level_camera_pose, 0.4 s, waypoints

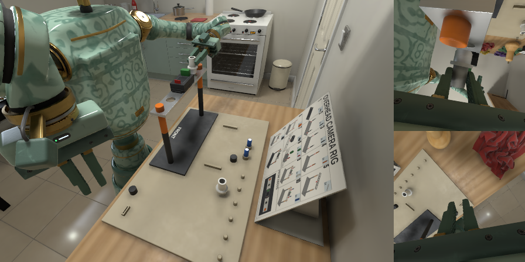R -183 260 193, 3 100 -4, -77 0 -64, 14. L -29 299 793, -57 39 -72, 79 0 -62, 27. Base. Camera 632, -3 64 77, 100 5 0
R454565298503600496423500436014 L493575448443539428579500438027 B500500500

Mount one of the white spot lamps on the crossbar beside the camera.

L493576449443539428579500438016
